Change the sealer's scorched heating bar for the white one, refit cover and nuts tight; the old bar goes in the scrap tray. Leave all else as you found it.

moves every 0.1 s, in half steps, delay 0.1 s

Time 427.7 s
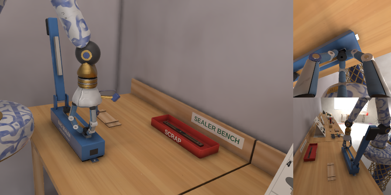C520 R460602443500600500452500412021t500480646i516509646m484510646e416471437

R500498500498562500500
R500498500500522500500
Rt500507497i496495497m506492496
Rt500506497i497496498m504493497
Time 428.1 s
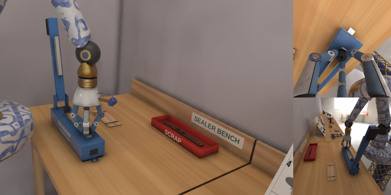C520 R460602443500600500422500437021t500480646i516509646m484509646e415472440

Rt500507497
hold
Ri497496498
R502496500
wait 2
R502496500500498500500t500506498m504495498
R502496500500490500500t500502499i499499499m501498499
R500496500500452500500t500499500i501500500m499500500
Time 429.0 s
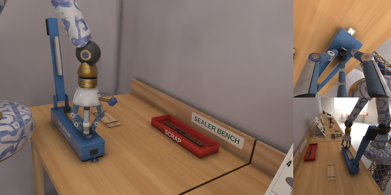C520 R460602443500600500423500436022t500480646i516509646m483509646e415472440

R500496500500412500500t500498500i501500500m499501500
R500496500500396500500t500498500i502500500m499501500
R500498500502392500500t500498500i502500500m498502500
R500500500502392502500t500498500i502501500
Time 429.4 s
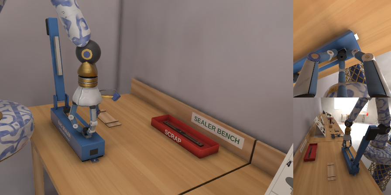C520 R460602443500600499458500409026t500478646i517511646m482510647e416471437

R500500500500392502500t500499500
R500500500500392500500i502501500m498501500
R498500500502392500500i502501500m498501500
R500500500502392502500t500499500i502501500e511500470
